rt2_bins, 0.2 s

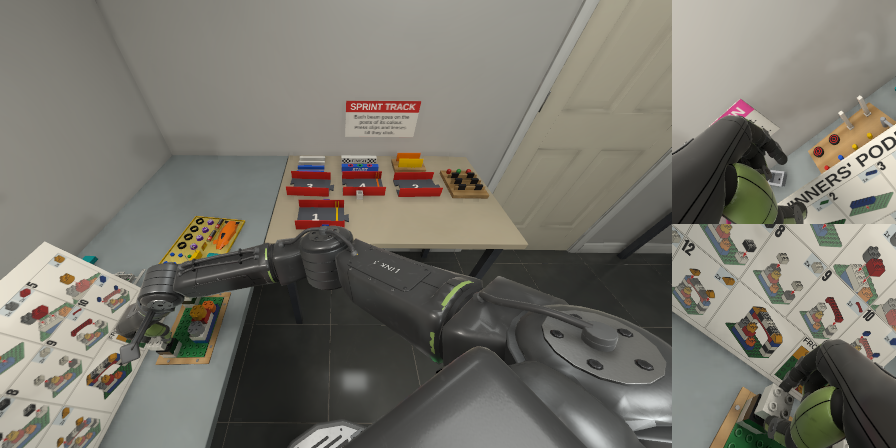R 486 201 858, 0 -1 -100, 49 87 -1, 14, tips 16 27 124, 16 67 125, 7 45 62, -11 42 56, -22 42 51. L 404 473 1118, 2 4 -100, -54 -84 -4, 28, tips 15 -17 124, 15 -76 125, 7 -44 74, -10 -41 65, -21 -39 59. Base. Camera 95 -37 1439, 62 -36 -70, -50 -87 0

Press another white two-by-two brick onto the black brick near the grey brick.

0 128 128 128 128 128 128 255 128 128 128 128 128 128 128 128 128 128 128 128 128 128 128 108 162 128 129 127 127 183 128 128 128 128 128 128 128 128 128 128 128 128 128 128 128 128 128 128
